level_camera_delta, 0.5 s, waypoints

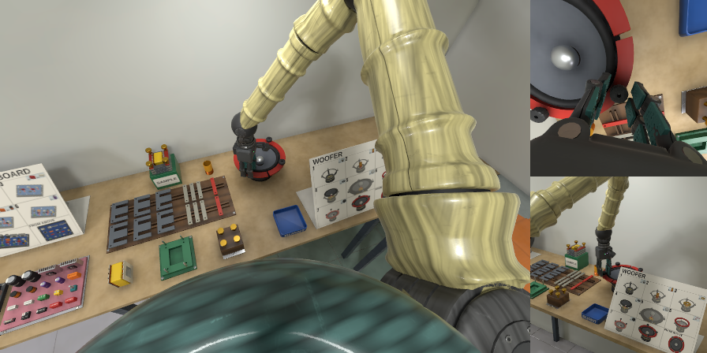R -68 713 593, 0 100 0, -22 0 -97, 37. Base. Head -19 52. Camera 845, 0 79 62, 100 0 0

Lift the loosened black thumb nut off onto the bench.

R500499499500626501500 B500500500
